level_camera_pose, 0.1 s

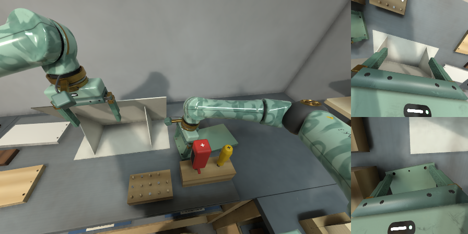R 24 487 316, -22 97 -7, -31 0 95, 100. L -235 272 263, 1 100 1, -98 1 -18, 110. Base. Head -9 45. Camera 528, 0 71 71, 100 0 0
R506622329478597493469500595100 L441568316501600501402501482110 B500500500 E500500

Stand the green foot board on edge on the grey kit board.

R507625327478597493468500595100
